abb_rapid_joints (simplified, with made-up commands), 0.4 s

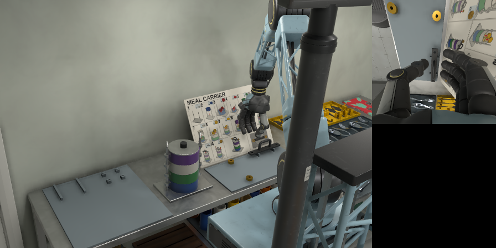R joints 31 41 -2 96 3 44 -33, 653 -379 140, -1 1 -100, 100 -2 -1, 30, tips 0 -25 176, 30 29 178, 0 29 178, -30 29 178. Torso joints 554. Base. Camera -506 774 972, 74 -50 -45, -56 -83 2
MoveAbsJ [31.0,40.9,-2.4,95.7,2.5,44.3,-33.3], v10, fine, tool0;
g_MoveTo 30.4;
Set_thumb [0.0,-25.1,175.8];
Set_index [30.3,29.1,178.0];
Set_middle [0.0,28.6,178.2];
Set_ring [-30.3,28.6,177.8];
Set_torso [553.9];
Set_base [0.0,0.0,0.0];

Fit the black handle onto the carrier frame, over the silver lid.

MoveAbsJ [35.5,45.2,-2.4,88.9,2.3,46.4,-37.5], v200, fine, tool0;
g_MoveTo 30.3;
Set_thumb [0.0,-25.6,175.8];
Set_index [30.3,28.8,177.9];
Set_middle [0.0,28.5,178.2];
Set_ring [-30.3,28.5,177.9];
Set_base [0.1,0.0,0.0];
